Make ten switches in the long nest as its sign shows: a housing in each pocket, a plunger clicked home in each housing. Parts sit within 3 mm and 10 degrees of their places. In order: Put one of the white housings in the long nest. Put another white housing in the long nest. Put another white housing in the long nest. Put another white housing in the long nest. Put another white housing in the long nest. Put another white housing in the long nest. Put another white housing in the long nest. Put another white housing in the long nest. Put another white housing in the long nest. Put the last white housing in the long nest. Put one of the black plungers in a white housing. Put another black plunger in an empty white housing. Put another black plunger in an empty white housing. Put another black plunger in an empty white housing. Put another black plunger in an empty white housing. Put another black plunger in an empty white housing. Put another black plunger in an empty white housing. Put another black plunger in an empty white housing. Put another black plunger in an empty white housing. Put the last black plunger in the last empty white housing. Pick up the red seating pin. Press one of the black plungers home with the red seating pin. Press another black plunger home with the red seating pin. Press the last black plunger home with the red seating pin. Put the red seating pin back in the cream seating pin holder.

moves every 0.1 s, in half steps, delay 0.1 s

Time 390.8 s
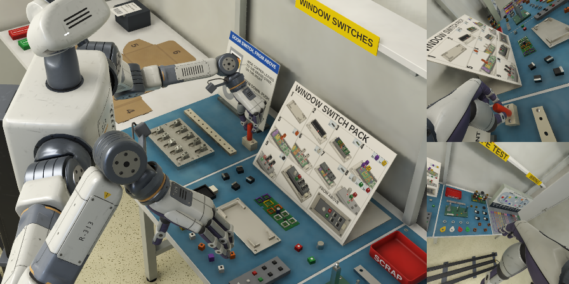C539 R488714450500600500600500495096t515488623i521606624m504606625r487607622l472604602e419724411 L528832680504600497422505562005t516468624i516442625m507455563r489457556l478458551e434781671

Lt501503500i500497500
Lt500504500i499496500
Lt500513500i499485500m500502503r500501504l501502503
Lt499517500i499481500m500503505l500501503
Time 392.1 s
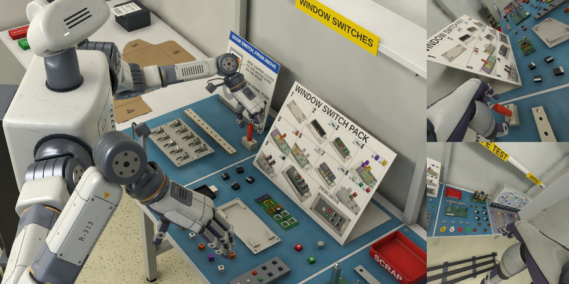C539 R488714450500600500600500495096t515488623i521606624m504606625r487607622l472604602e419724411 L528832680504600497422505562034t515487624i515420625m506457574r490459566l478460559e433781671

L500476500l500501501
L494450500501498502500
L484424500501496502500
L457402500501492502500
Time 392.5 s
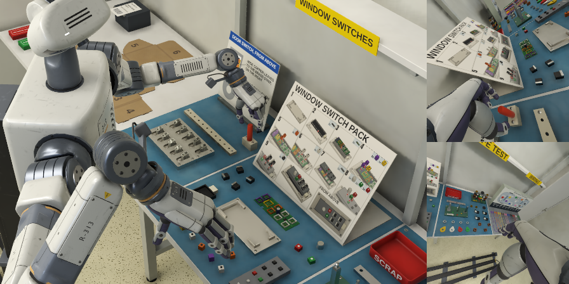C539 R488715450500600500600500495096t515488623i521606624m504606625r487607622l472604602e419724411 L528825680504600498421505562034t515487624i515420625m506457574r490459566l478461560e433779672

L429396498501486502500
L402412497500478503500
L385436499500474503500
L375464500500472503500
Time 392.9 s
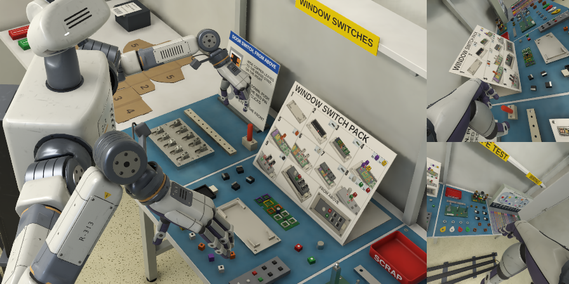C539 R488715450500600500600500495096t515488623i521606624m504606625r487607622l472604602e419724411 L513807679503600499415504552034t515487624i515420625m506457574r490459566l478461560e418774676

L375486500501472504500
L381500500500474506500
L389502501500476506500
L415502500500482503500
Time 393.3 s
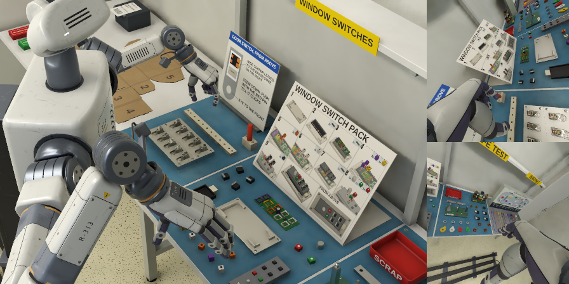C539 R487714450500600500600500495096t515488623i521606624m504606625r487607622l472604602e419724411 L489803679502600500407502536034t515487624i515420625m506457574r490459566l478461560e395777667

L443502499500488503500
L472502501500494503500
L490502501
hold
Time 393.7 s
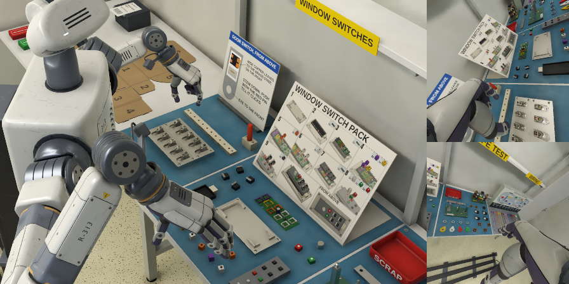C539 R487714450500600500600500495096t515488623i521606624m504606625r487607622l472604602e419724411 L478803679500600500404500529034t515487624i515420625m506457574r490459566l478461560e384778659

hold
hold
hold
hold
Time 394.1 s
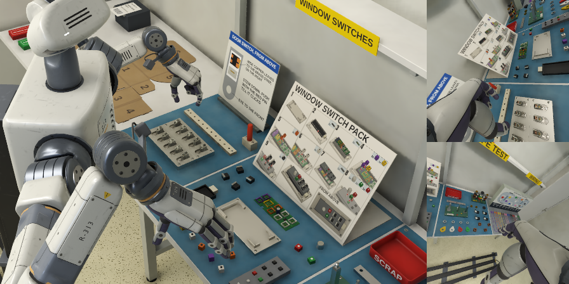C539 R487714450500600500600500495096t515488623i521606624m504606625r487607622l472604602e419724411 L478804679500600500404500529034t515487624i515420625m506457574r490459566l478461560e384778659

hold
hold
hold
hold
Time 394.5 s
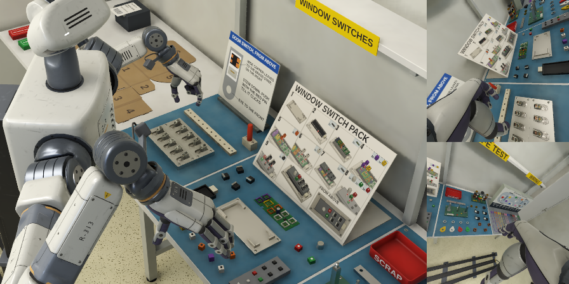C539 R488715450500600500600500495096t515488623i521606624m504606625r487607622l472604602e419724411 L478804679500600500404500529034t515487624i515420625m506457574r490459566l478461560e384778659

hold
hold
hold
hold
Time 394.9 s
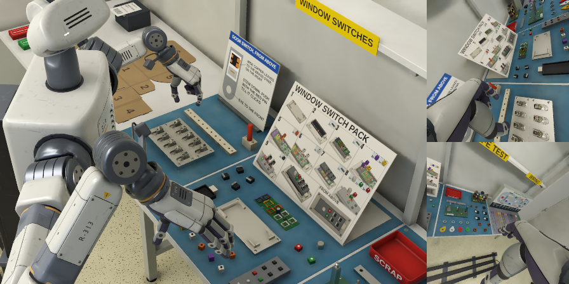C539 R487714450500600500600500495096t515488623i521606624m504606625r487607622l472604602e419724411 L478804679500600500404500529034t515487624i515420625m506457574r490459566l478461560e384778659

done
